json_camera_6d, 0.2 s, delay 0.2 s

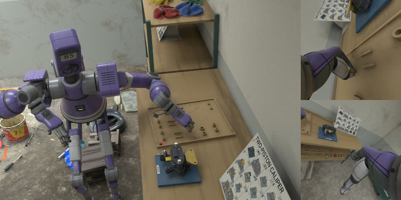R -399 160 1486, 8 83 55, 83 25 -50, 96, tips 15 -12 123, 21 106 124, 4 106 125, -13 107 122. L 209 156 1843, 49 53 69, -60 -37 71, 1, tips 15 -35 124, 16 -58 125, 7 -44 73, -10 -40 65. Base. Camera 2014, -7 -83 -55
{"right": {"position": [-0.399, 0.160, 1.486], "rotation": [0.554, -0.499, 0.667, 0.829, 0.253, -0.499], "gripper": 0.096, "thumb": [0.015, -0.012, 0.123], "index": [0.021, 0.106, 0.124], "middle": [0.004, 0.106, 0.125], "ring": [-0.013, 0.107, 0.122]}, "left": {"position": [0.209, 0.156, 1.843], "rotation": [-0.634, 0.761, -0.138, -0.598, -0.369, 0.711], "gripper": 0.001, "thumb": [0.015, -0.035, 0.124], "index": [0.016, -0.058, 0.125], "middle": [0.007, -0.044, 0.073], "ring": [-0.010, -0.040, 0.065]}, "base": [0.000, 0.000, 0.000]}

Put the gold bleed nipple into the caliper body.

{"right": {"position": [-0.399, 0.160, 1.486], "rotation": [0.554, -0.499, 0.667, 0.829, 0.253, -0.499], "gripper": 0.096, "thumb": [0.015, -0.012, 0.123], "index": [0.021, 0.106, 0.124], "middle": [0.004, 0.106, 0.125], "ring": [-0.013, 0.107, 0.122]}, "left": {"position": [0.208, 0.147, 1.837], "rotation": [-0.634, 0.761, -0.138, -0.598, -0.369, 0.711], "gripper": 0.000, "thumb": [0.016, -0.045, 0.120], "index": [0.018, -0.047, 0.122], "middle": [0.007, -0.044, 0.069], "ring": [-0.010, -0.040, 0.060]}, "base": [0.000, 0.000, 0.000]}
